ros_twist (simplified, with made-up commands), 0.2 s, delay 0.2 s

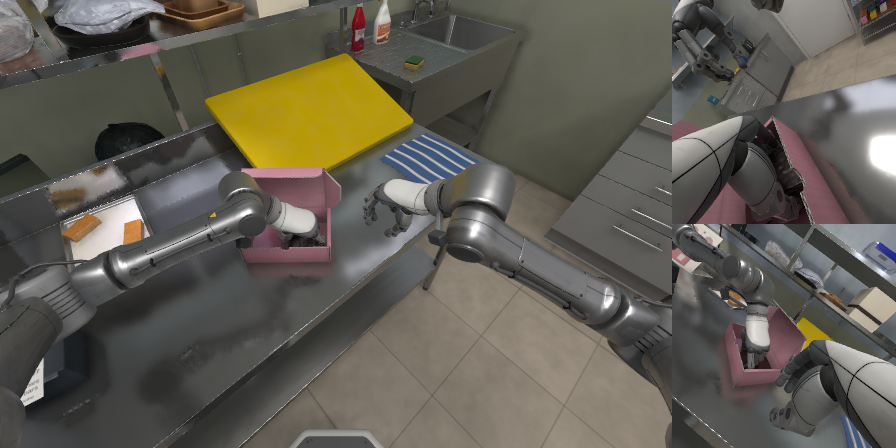R 546 -95 1002, 14 18 -97, 66 71 23, 30, tips 15 28 134, 25 73 136, 7 73 136, -10 44 71. L 589 82 874, 21 0 -98, -2 100 0, 39, tips 12 -13 134, 17 -88 136, 7 -47 74, -11 -44 66. Base. Head 0 49. Camera 133 -1 1478, 66 0 -75, 0 -100 0

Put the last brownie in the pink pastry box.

right_twist: {linear: {x: -0.002, y: 0.002, z: 0.002}, angular: {x: 0.00, y: 0.00, z: 0.00}}
right_gripper: {position: 0.030}
right_thumb: {thumb_x: 0.000, thumb_y: 0.000, thumb_z: 0.000}
right_index: {index_x: 0.000, index_y: 0.000, index_z: 0.000}
right_middle: {middle_x: 0.000, middle_y: 0.000, middle_z: 0.000}
right_ring: {ring_x: 0.000, ring_y: 0.000, ring_z: 0.000}
left_twist: {linear: {x: -0.005, y: 0.112, z: 0.003}, angular: {x: 0.00, y: 0.08, z: 0.00}}
left_gripper: {position: 0.024}
left_thumb: {thumb_x: 0.000, thumb_y: 0.000, thumb_z: 0.000}
left_index: {index_x: 0.000, index_y: 0.000, index_z: 0.000}
left_middle: {middle_x: 0.000, middle_y: 0.000, middle_z: 0.000}
left_ring: {ring_x: 0.000, ring_y: 0.000, ring_z: 0.000}
cmd_vel: {linear: {x: 0.000, y: 0.000}, angular: {z: 0.00}}
head: {pan: 0.00, tilt: 0.00}
